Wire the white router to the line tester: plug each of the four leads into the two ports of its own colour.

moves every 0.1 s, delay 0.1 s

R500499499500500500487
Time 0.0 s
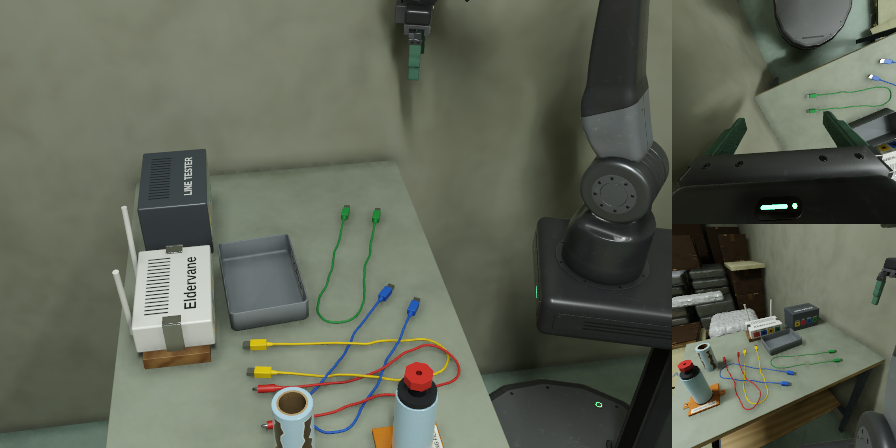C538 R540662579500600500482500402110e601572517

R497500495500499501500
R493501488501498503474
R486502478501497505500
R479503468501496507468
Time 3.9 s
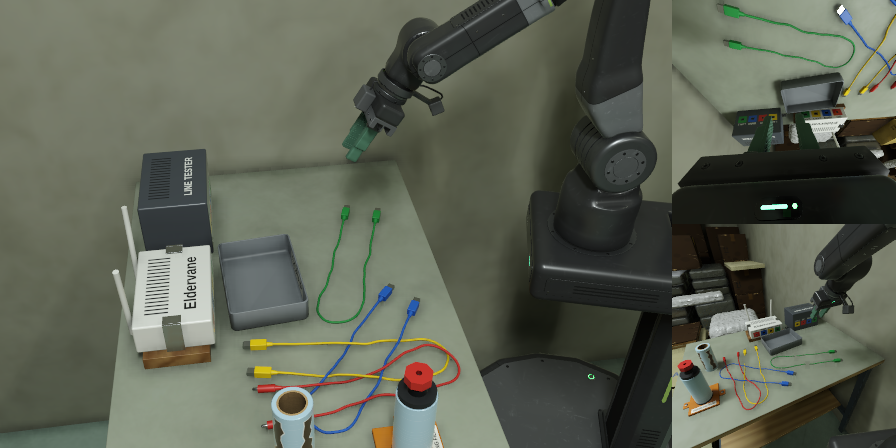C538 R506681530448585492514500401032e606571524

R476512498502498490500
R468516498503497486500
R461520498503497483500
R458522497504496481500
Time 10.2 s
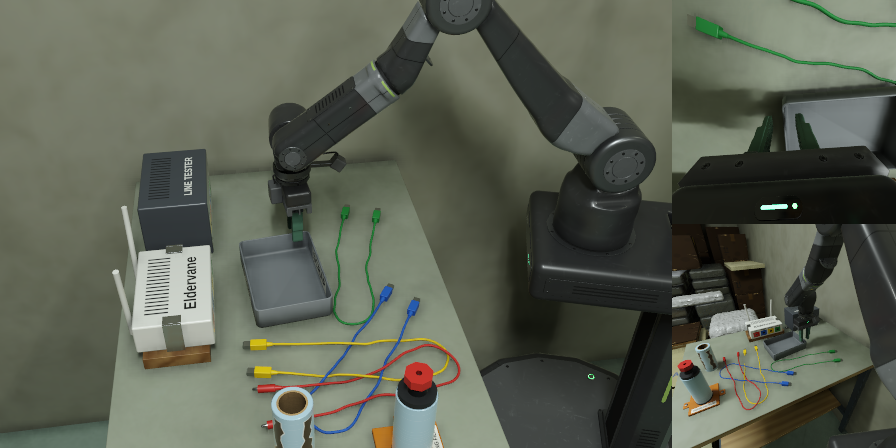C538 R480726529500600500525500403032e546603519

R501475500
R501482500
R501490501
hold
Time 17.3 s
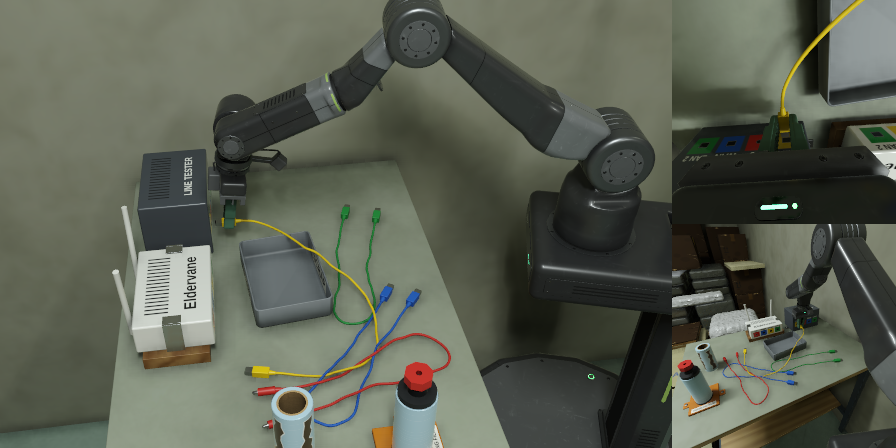C538 R446727536485599498516500401014e533619523

R496499499
R496499499
R495499499
R495499499
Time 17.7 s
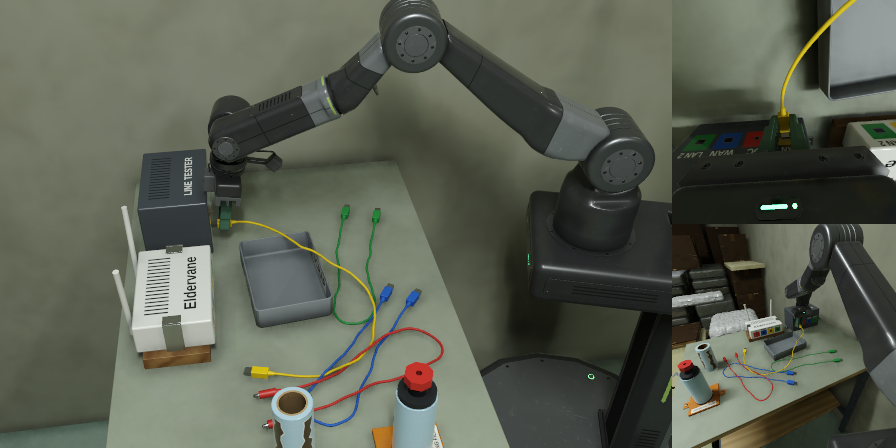C538 R444727536486599498516500401014e532621523

R494500499
R494500499
R494500499
R492500499
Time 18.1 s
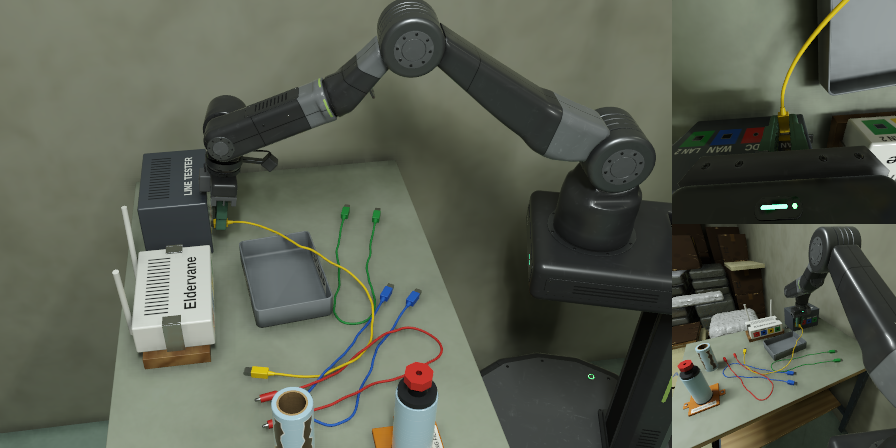C538 R442727535486599498516500401014e530623523

R491500499
R490500499
R491500499
hold
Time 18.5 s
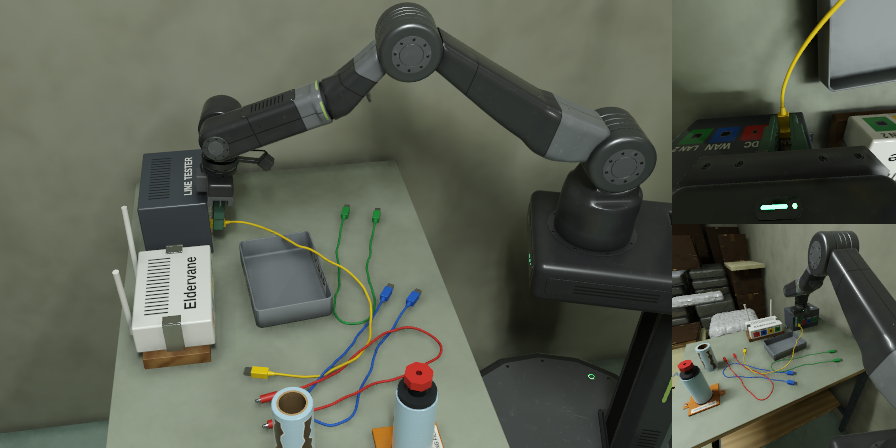C538 R441726535488599498516500401014e529625523

R492500499
R495500500
R497500500
R500500500
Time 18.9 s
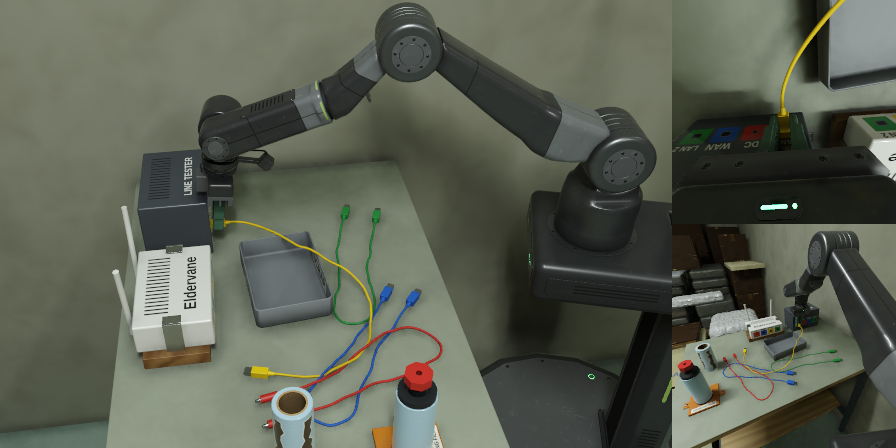C538 R441726535487599498515500401014e529625523

R502500501
hold
hold
R502500500500500501518
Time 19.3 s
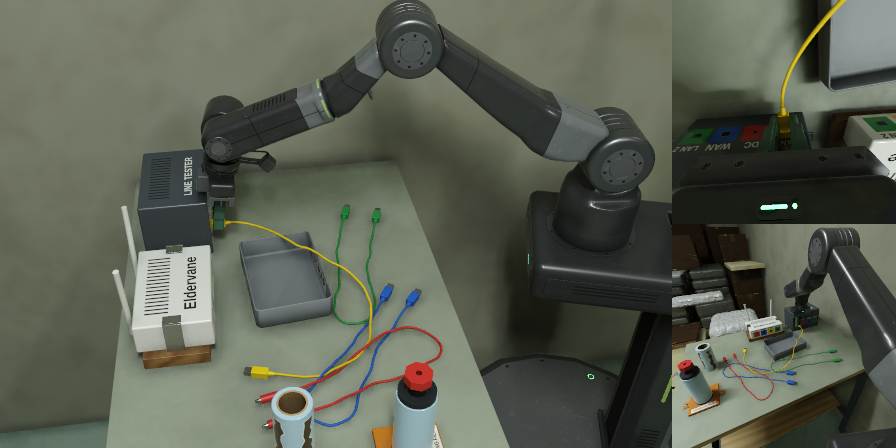C538 R441727535485599498516500401014e530623523

hold
hold
hold
hold
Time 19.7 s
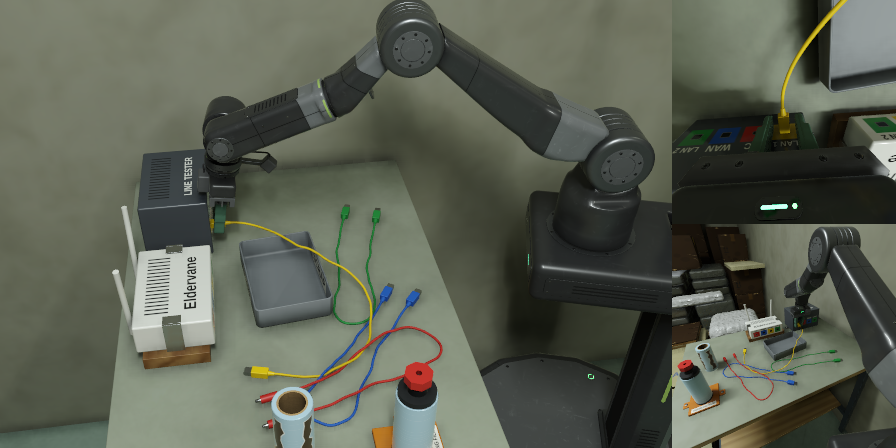C538 R442727535485599498515500401032e530623523

hold
R501498500
R504492500
R508484499
R515477490500501500500
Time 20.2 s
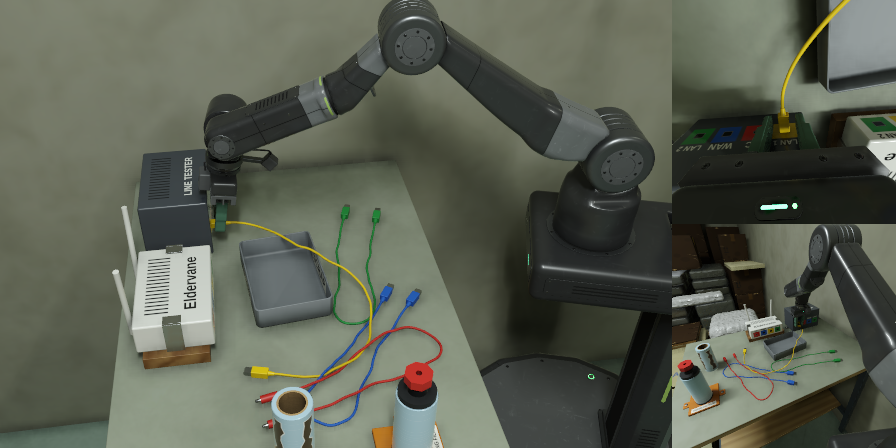C538 R443725535485599498515500401032e531622523

R520474477500503500500
R520481462500504500500
R518491451500505499500
R516498446500506499500
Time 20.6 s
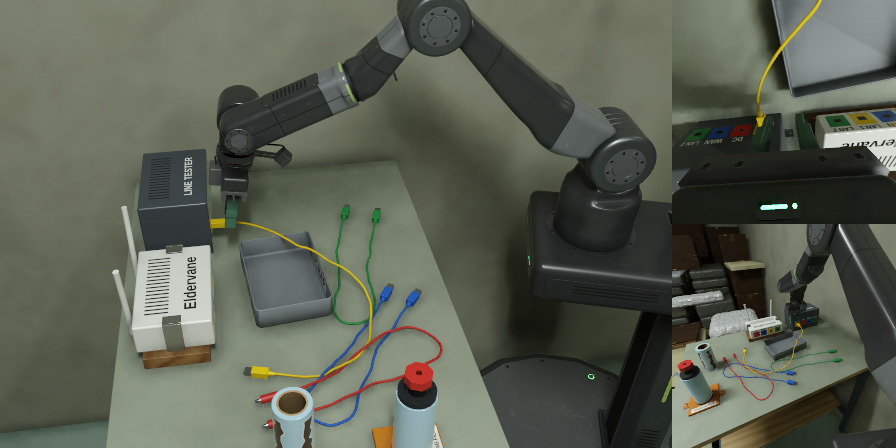C538 R450716523485599498511500401032e538611518

R516499445500506500500
R516499445500506500500
R516499445500506500500
R516500446500506500500
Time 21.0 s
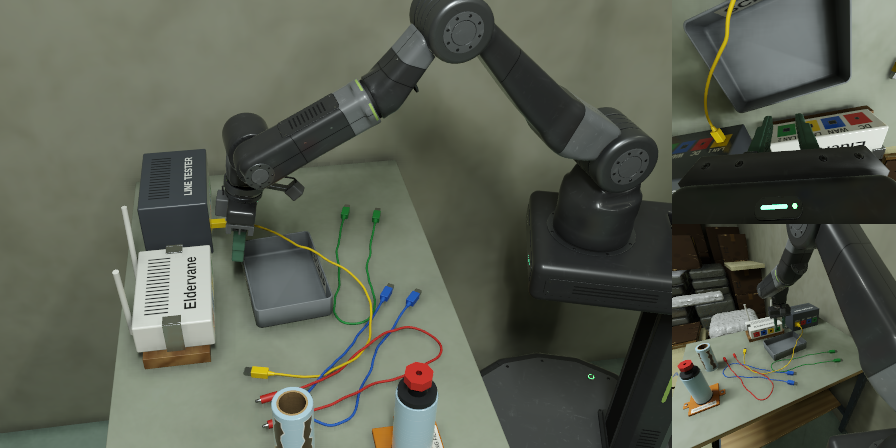C538 R457716498485599500501500400032e543608505

R516499446499506500500
R516499446499506499500
R516499446500506499500
R515500446500506500500
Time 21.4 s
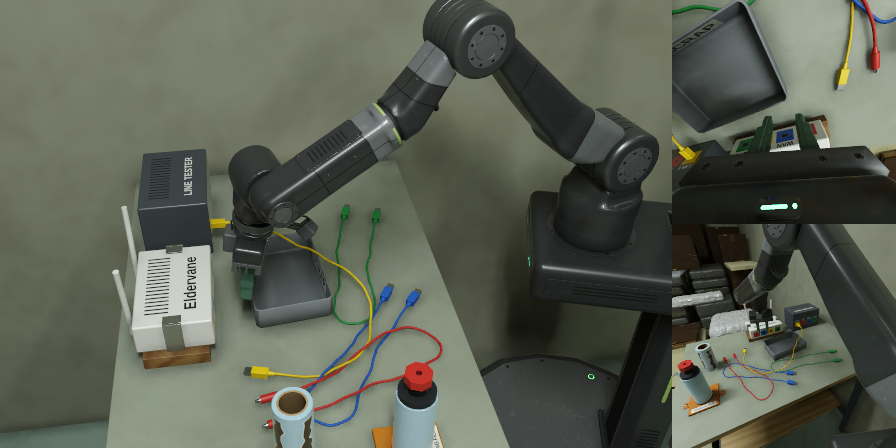C538 R463716474486599502492500400032e548608492

R515502448499506500500
R513510456499505500500
R511518467500503500500
R507520482500502500500
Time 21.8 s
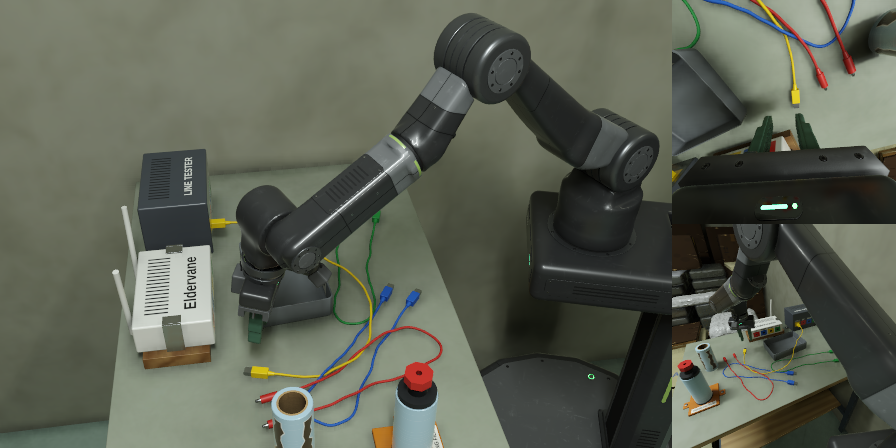C538 R469719452486599503484500401032e551612480

R503515494
R501508500
hold
hold
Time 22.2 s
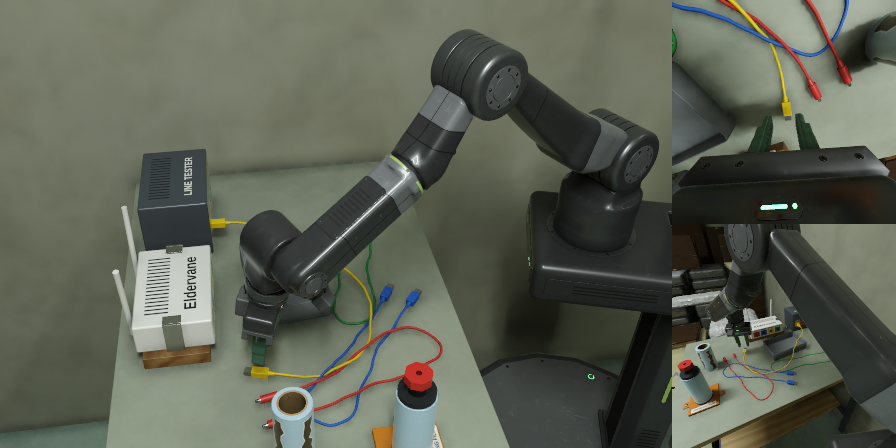C538 R470725449486599503482500402032e550616476

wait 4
R500498502
hold
R501499501
hold
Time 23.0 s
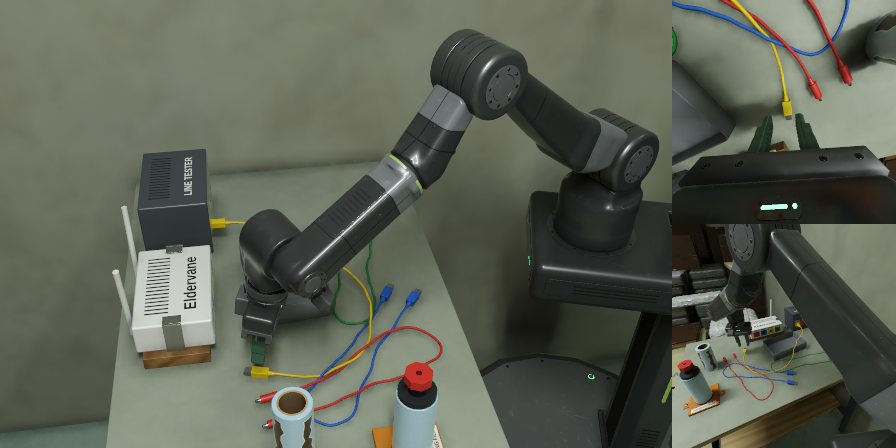C538 R470725449486599503482500402032e550616476

R501500500
R500505500500498500500
R500512499500496500500
R500519499499496500500
R499522499499496500500
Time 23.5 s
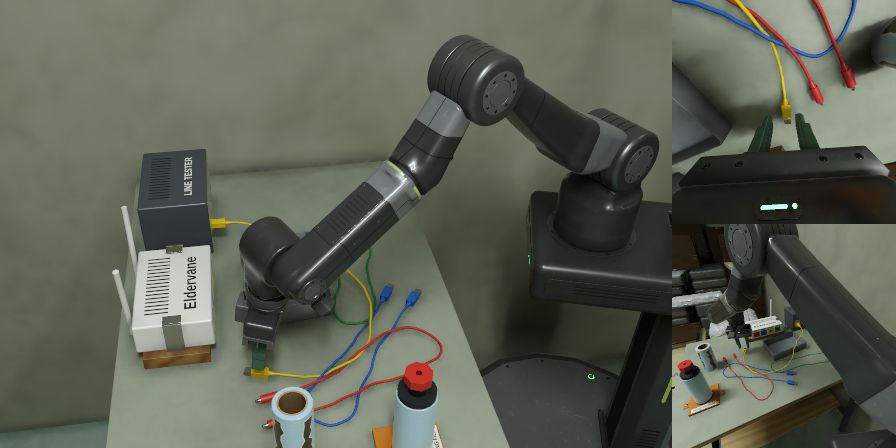C538 R470729449486599502486500401032e549618476

R500519500500497500500
R501513500
R502506501
hold
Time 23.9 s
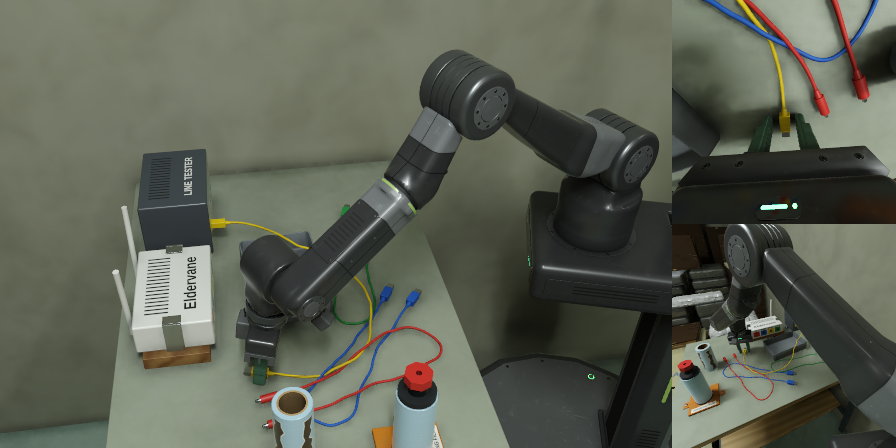C538 R469737448487599502489500401032e546622474

hold
R500498501500500501468
hold
hold
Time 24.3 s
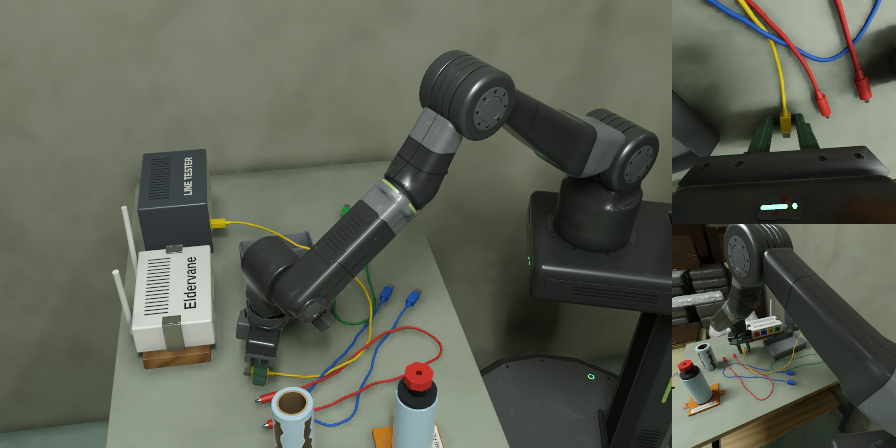C538 R469737449486599502489500401024e546623474

hold
hold
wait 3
R501489500
R501478501
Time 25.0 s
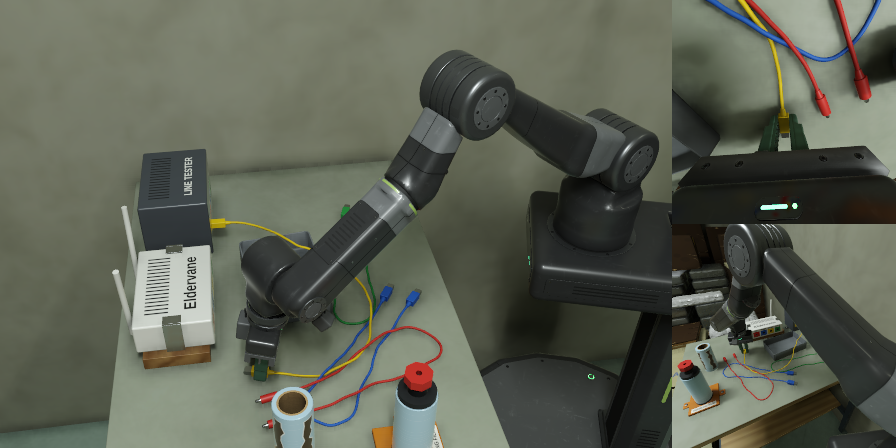C538 R469737448486599502489500401014e546623474

R501465506
R499458513500498500500
R494466529500495500500
R491482544500493500500
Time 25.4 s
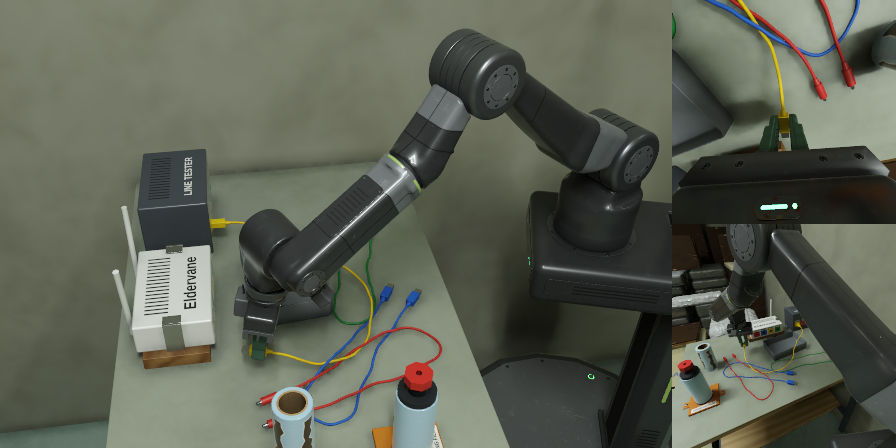C538 R469723451485599501491500400014e550615478

R489494552500492500500
R488498554500491500500
R489502554500491500500
R488503552500492500500
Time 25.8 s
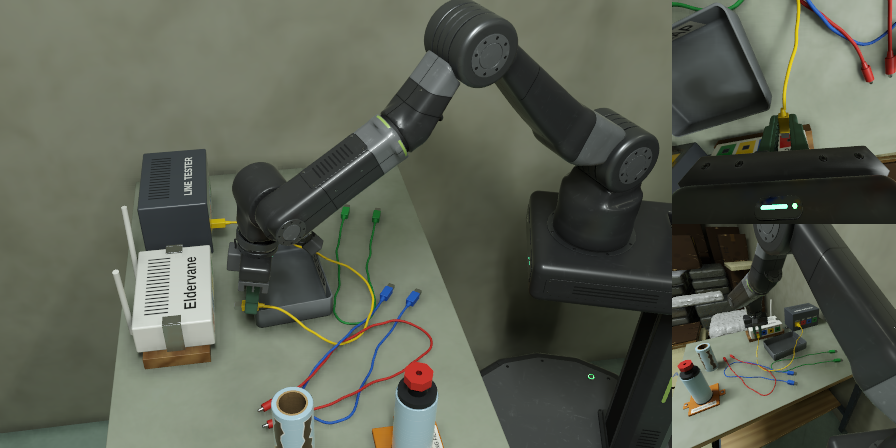C538 R464719472486599499503500400014e547610490

R486508542501493501500
R485512530501495501500
R489513516500497500500
R493509506500499500500
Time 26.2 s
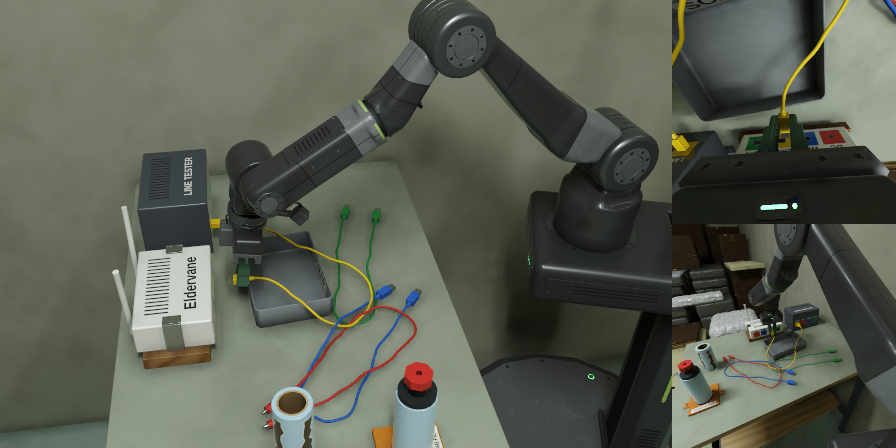C538 R458723490485599498514500401014e542612499

R498504501
R500500500
hold
hold
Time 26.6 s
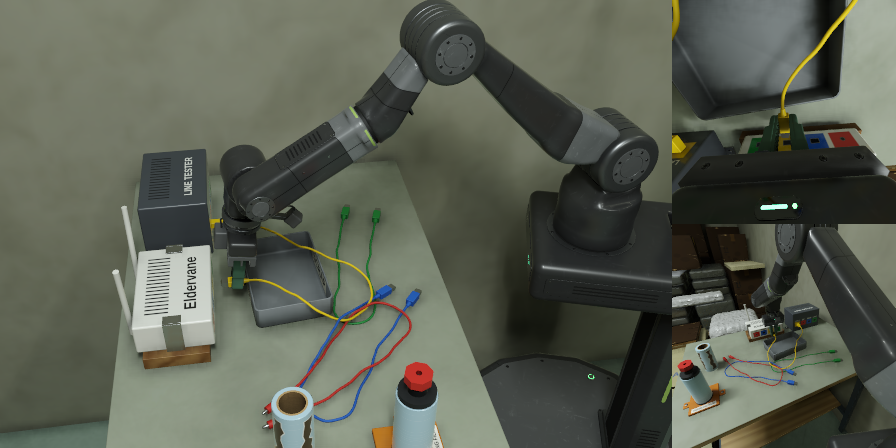C538 R455726492485599498515500401014e540614500

hold
R499499500
R497500499500499500500
R496500499
R496500499
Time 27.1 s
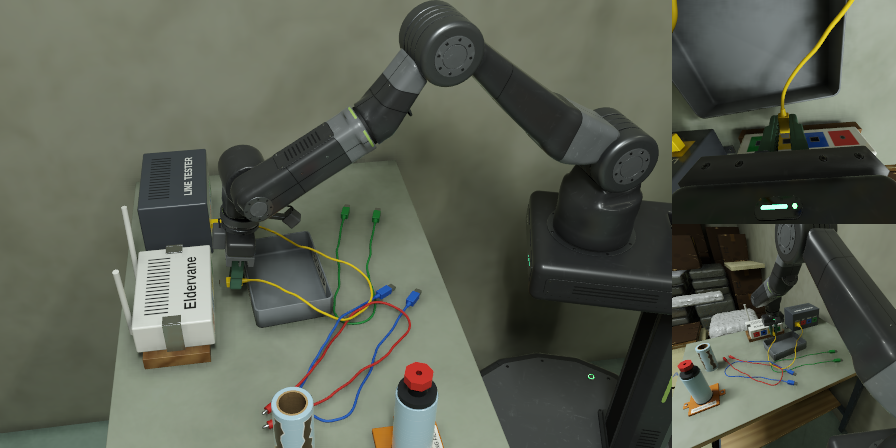C538 R454726491485599498515500401014e539615499

R496500499
R496500499
R496499500
R495498500
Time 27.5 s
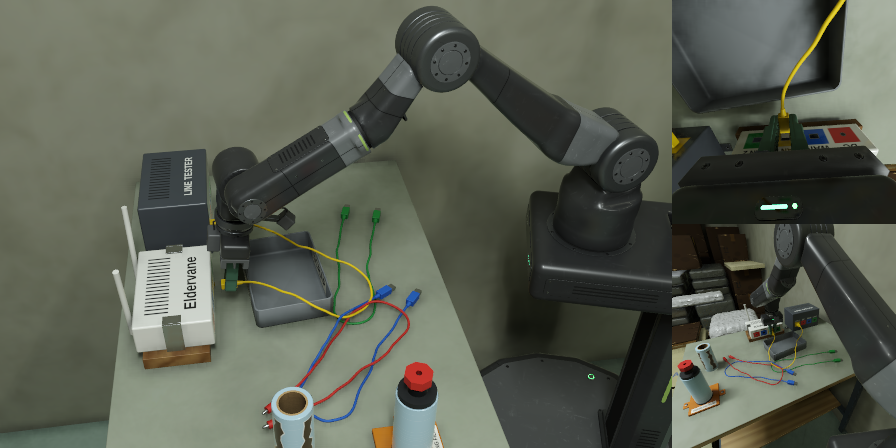C538 R452726491486599498515500401014e538617499

R495498500
R495499500
R494499500
R494499499
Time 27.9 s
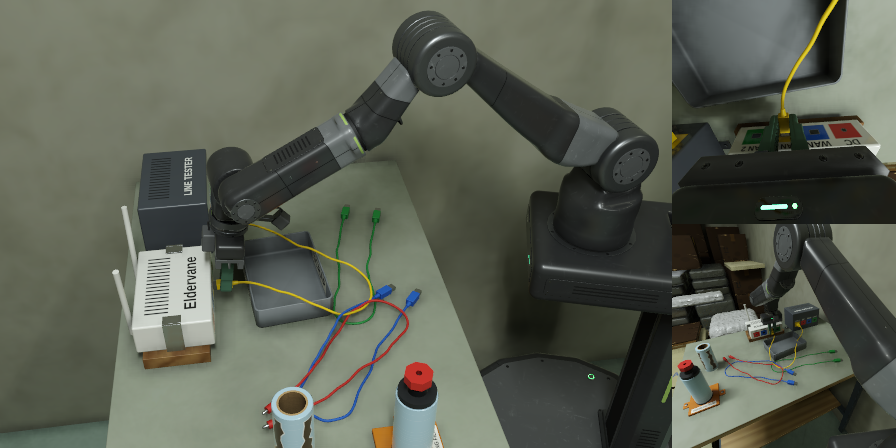C538 R450726490486599498515500401014e537619499

R492499499
R491499499
R491499499
R491499499
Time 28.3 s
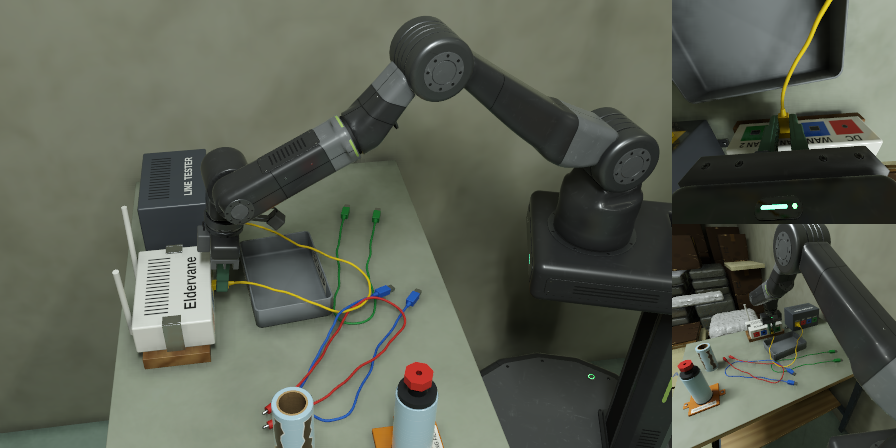C538 R449726490487599498515500401014e536621499

R490499499
hold
R492500499
R494500499
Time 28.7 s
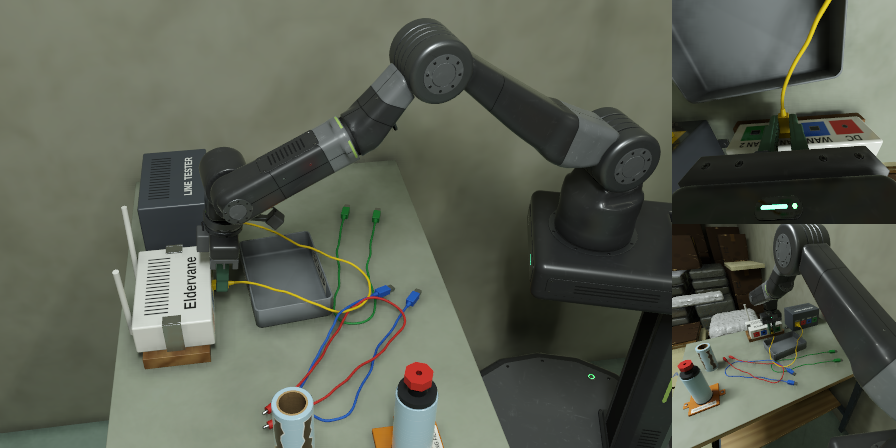C538 R449726490488599498515500401014e535622499

R496500500
R498500500
R500499500
R501499501
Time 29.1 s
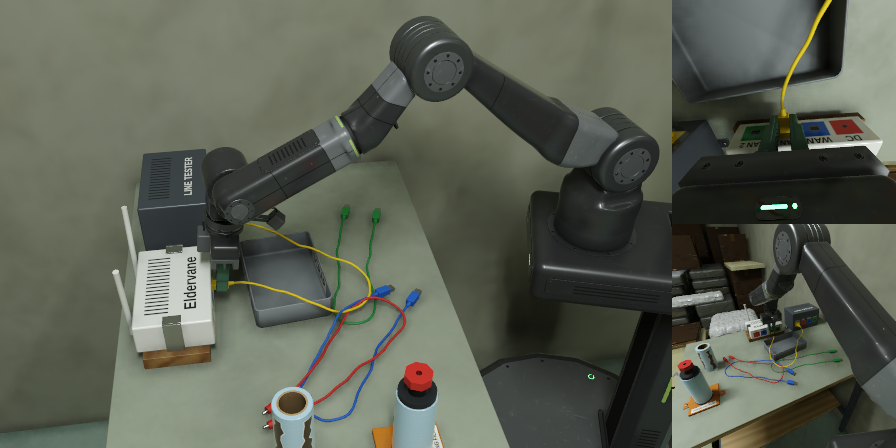C538 R449726490487599498515500401014e536621499

hold
R501499501
hold
hold
R502499501500500501518
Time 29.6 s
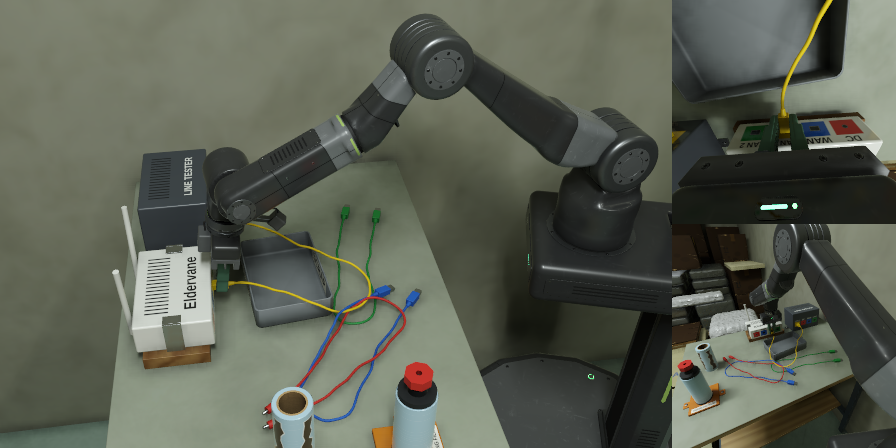C538 R449726490486599498515500401014e536620499

hold
hold
R501499500
R503495500
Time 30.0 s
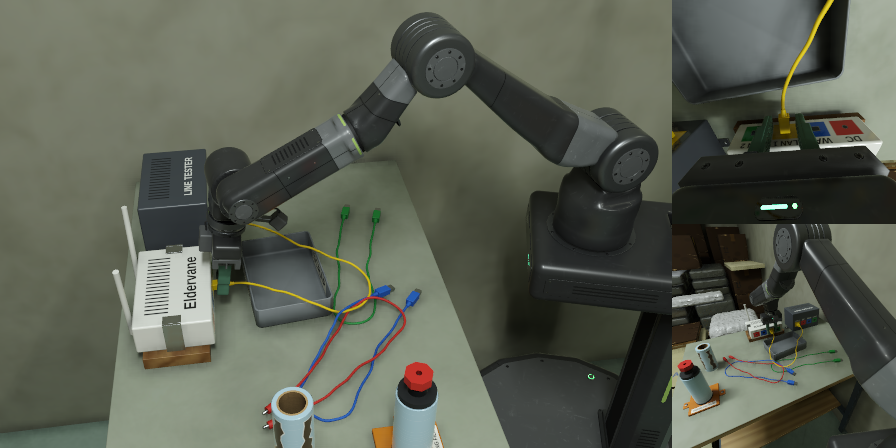C538 R449726490485599498515500401032e537619499

R507488500500499500500
R513480494500497500500
R520475483500493500500
R524479470500489500500
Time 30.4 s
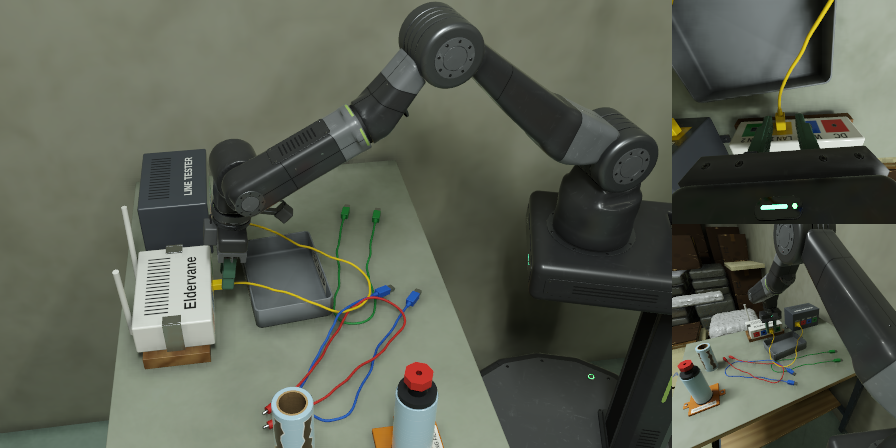C538 R453720488485599498519500402032e540615499

R523488458499485501500
R521496452499483501500
R520499450500483501500
R521499450499482501500
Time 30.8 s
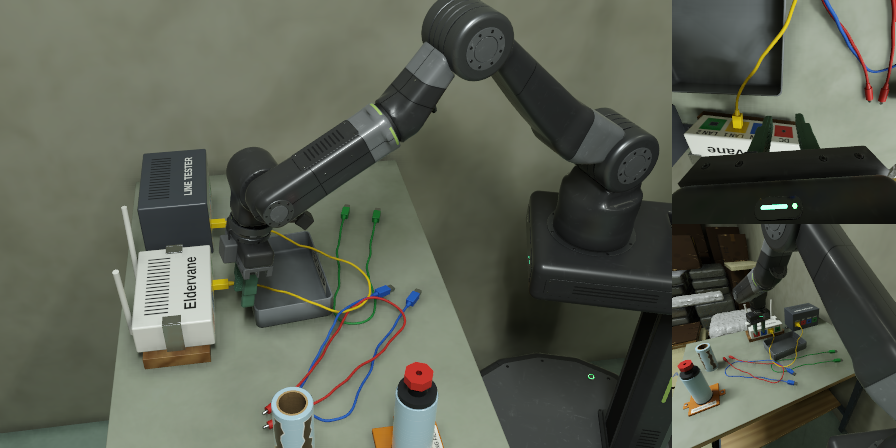C538 R462716469485599494541500409032e547609492

R521499450499482501500
R521499451499483501500
R521501450499483501500
R518506455499484500500
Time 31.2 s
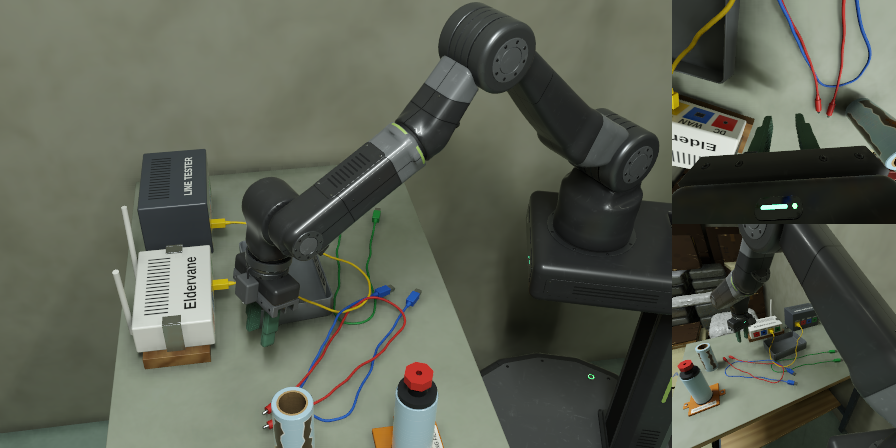C538 R471716447486598489563500423032e552609482

R515515465499487500500
R510520478499492500500
R505517490499496500500
R502511498
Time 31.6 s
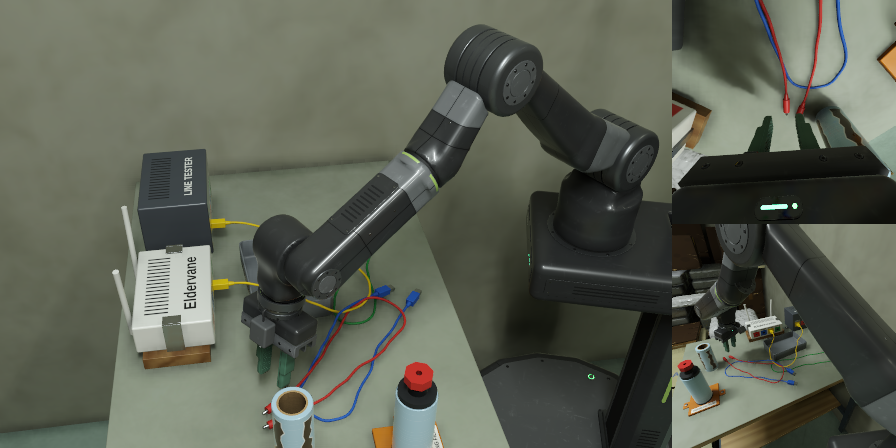C538 R476724433488598486576500435032e553614473

hold
hold
hold
R500506500500502501488
R500513499500503501500
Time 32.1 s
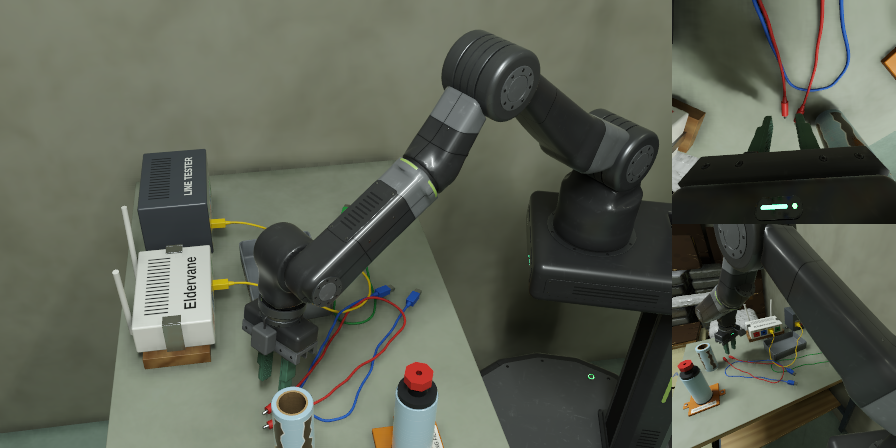C538 R476725433488598485576500435032e553615473

R500520499500503500500
R500523499500503500500
R500518500
R501511501500501500500
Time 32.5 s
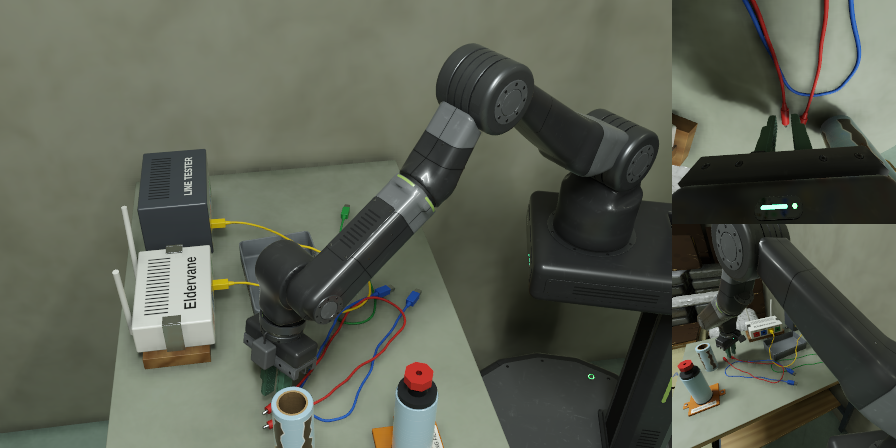C538 R476734432487598486573500431020e551620471

R501504501
hold
hold
R501499501500500500480
hold
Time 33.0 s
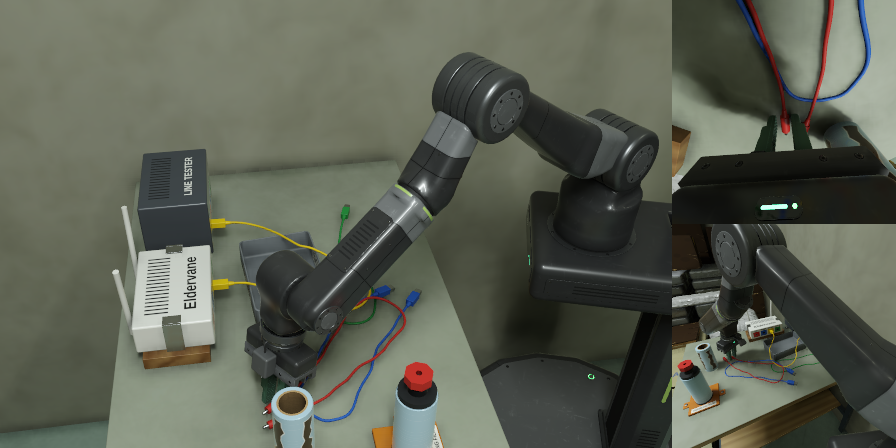C538 R476737432487598486572500431020e550621470

hold
hold
hold
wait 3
R501489500
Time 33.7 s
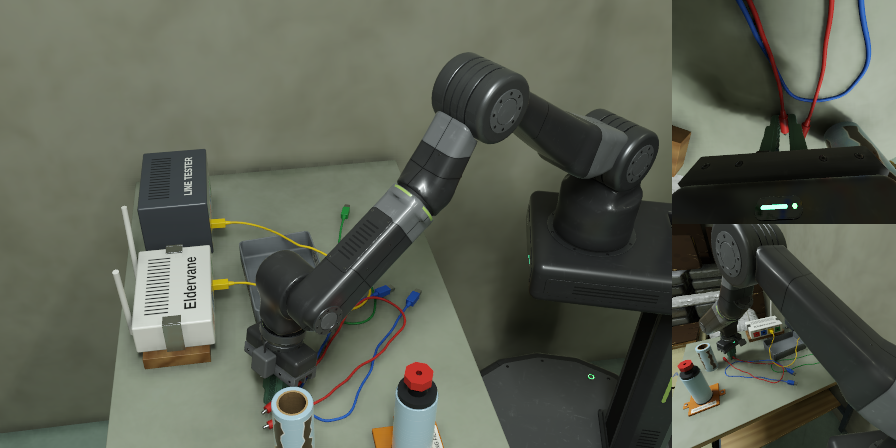C538 R476737432487598486572500431012e550621470

R500478501
R499466505500502500500
R497460512500506500500
R491467526500512500500
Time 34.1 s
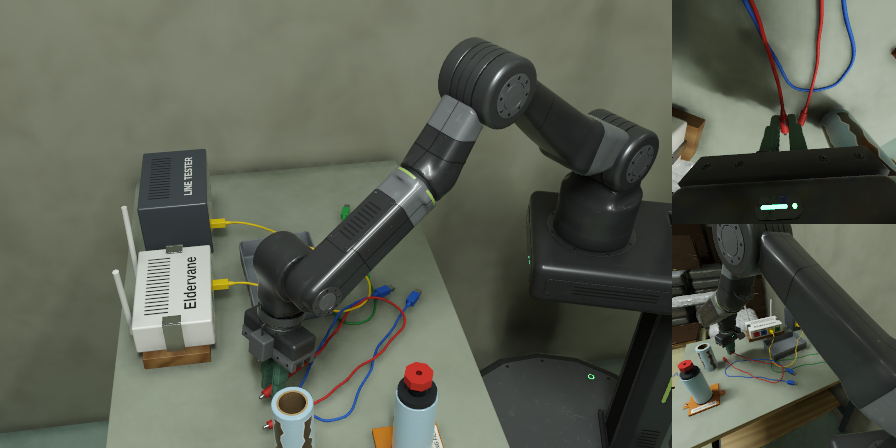C538 R475726433486598487570500429012e552617472

R486481539500518500500
R484494546500522500500
R484499547500523501500
R483502546500523501500
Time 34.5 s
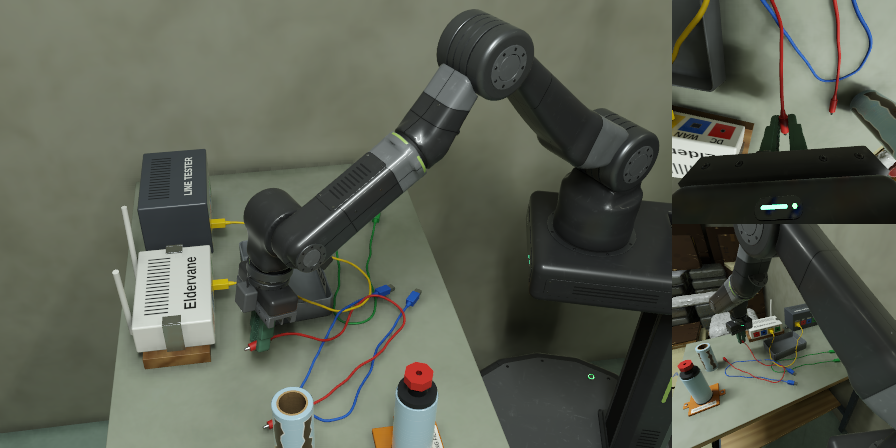C538 R469719450483598491548500412012e552611480

R482503545500522500500
R482508536500518500500
R483513525500513500500
R487512513
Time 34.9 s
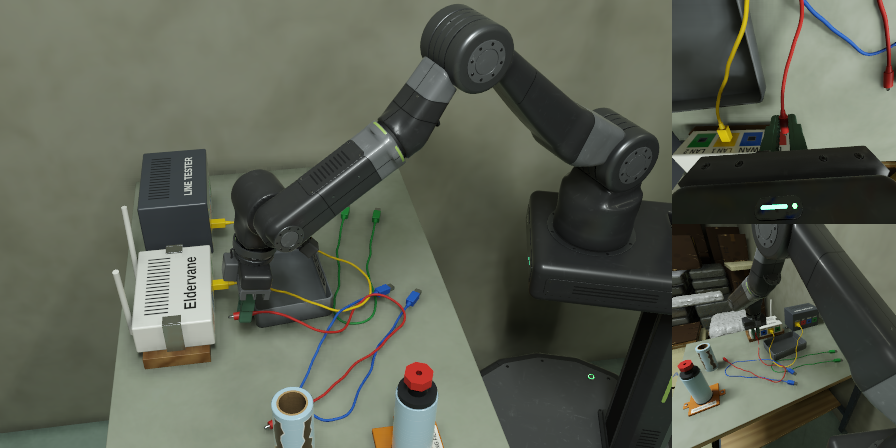C538 R461723467481598496519499402012e547612488

R493508505501502501500
R498503501
R500501500
hold
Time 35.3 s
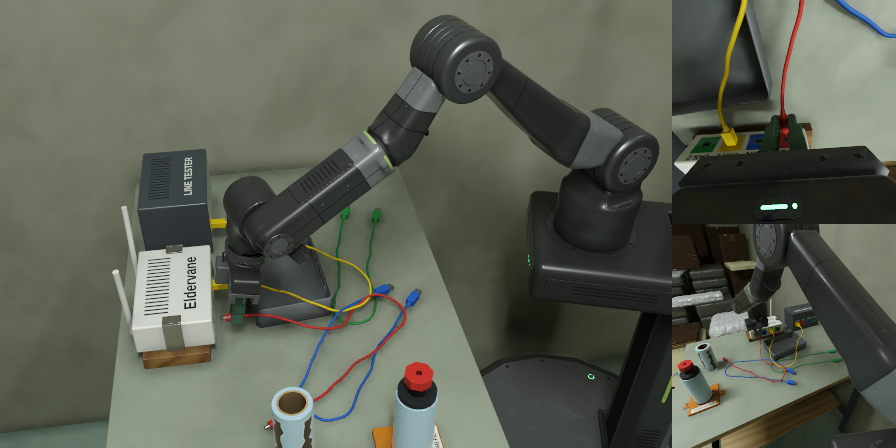C538 R457726469481598498515501401012e543616488

hold
hold
R499498500
R497498499
R496499499
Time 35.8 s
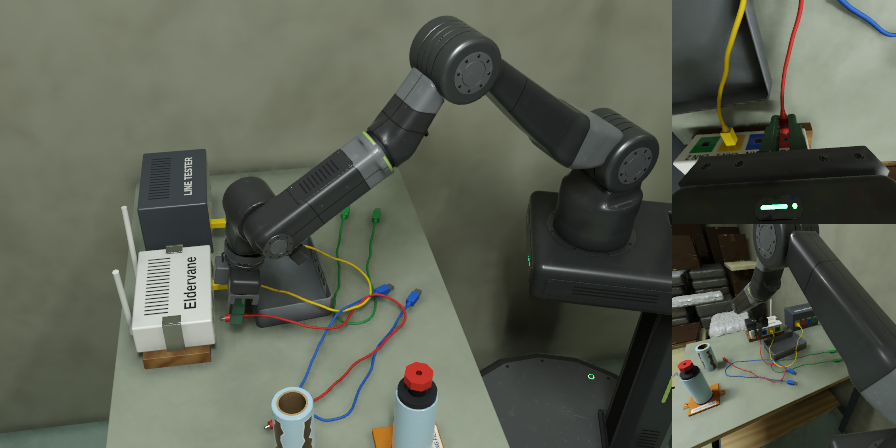C538 R457726469480598497516501401012e543616488

R495499500
R495499500
R495499500
R495499499
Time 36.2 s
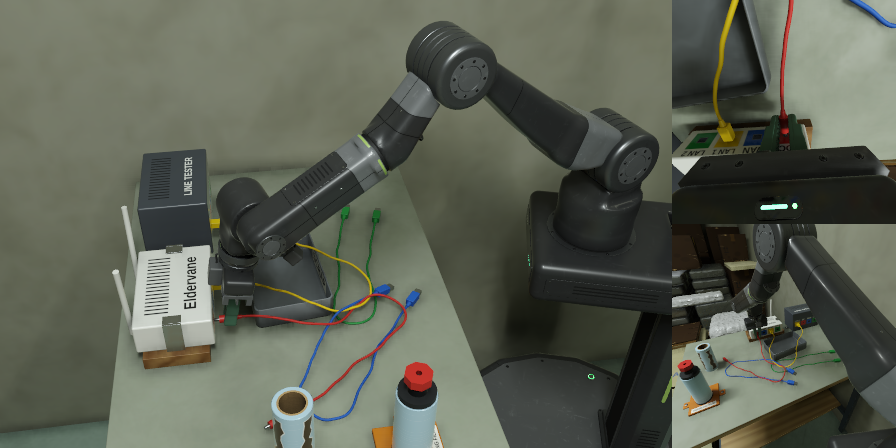C538 R454726469481598498516501401012e542618488

R495499499
R493499499
R492499499
R491499498
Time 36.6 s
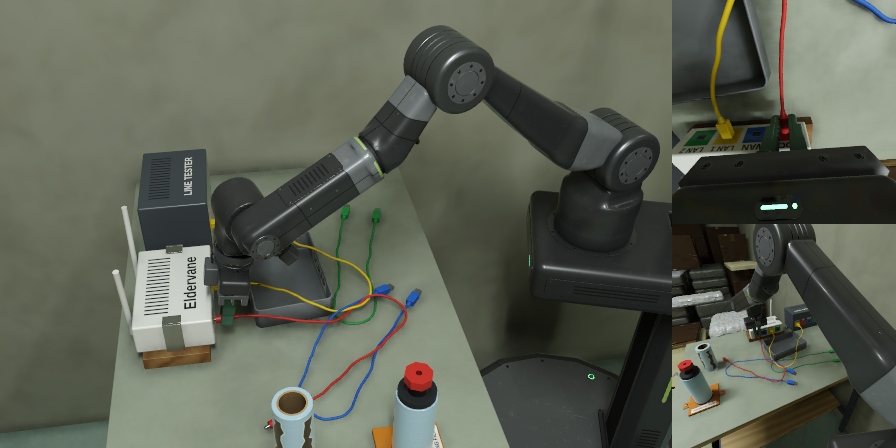C538 R453726469482598498516501401012e541620487

R491499498
hold
hold
R493499499
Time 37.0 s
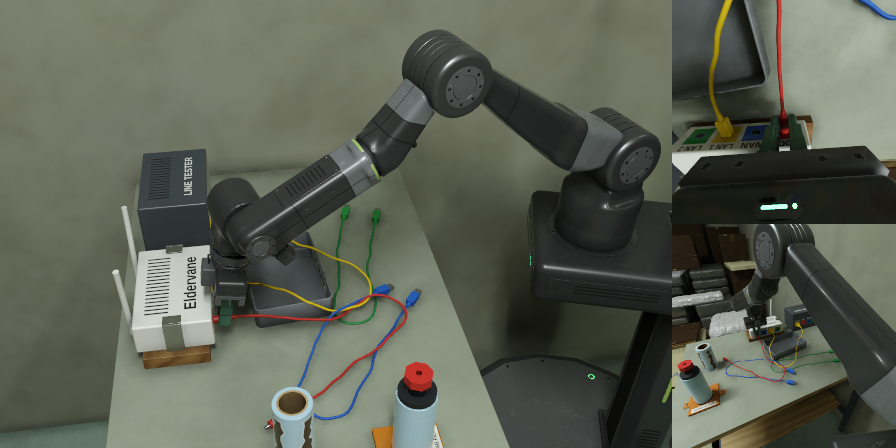C538 R452726468483598498515501401012e540621487

R495499499
R497499499
R499499500
R501499500
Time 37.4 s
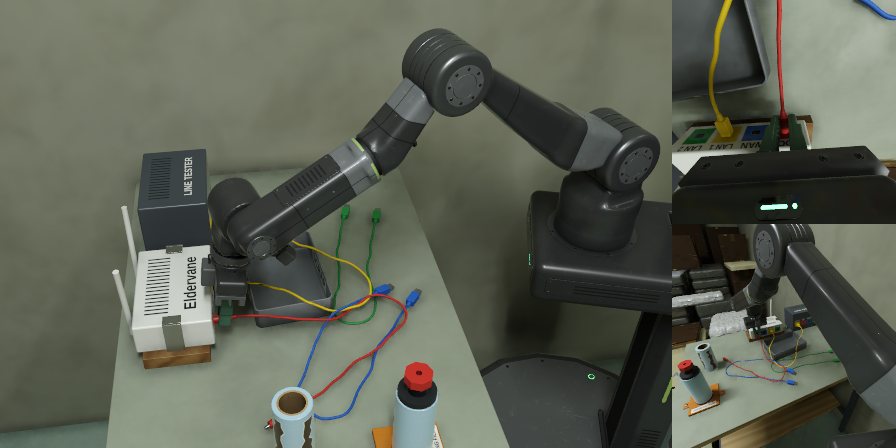C538 R452726468482598498516501401012e540621487

R503499500
hold
R503499501
hold
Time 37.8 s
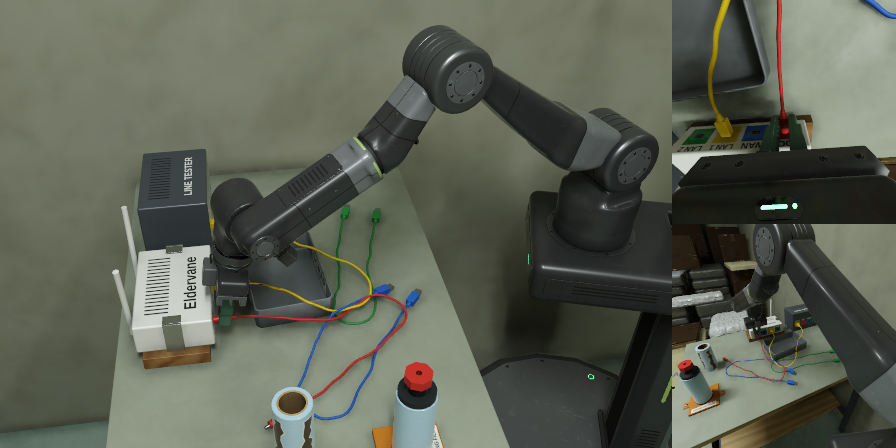C538 R452726468480598498515501401012e541619488

hold
R501498501500500500500
hold
hold
hold
R501499501
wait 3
R501499501500500500510
R501499501500500500508
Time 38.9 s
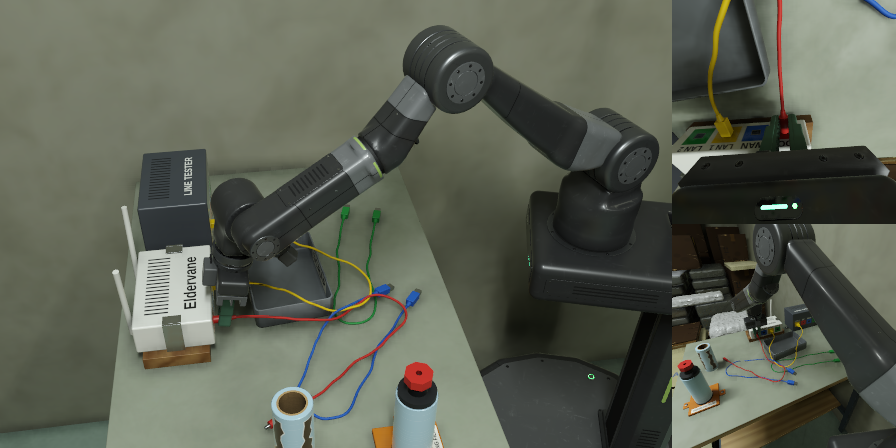C538 R452726468480598498516501401012e541619488

hold
hold
hold
hold
R503497500
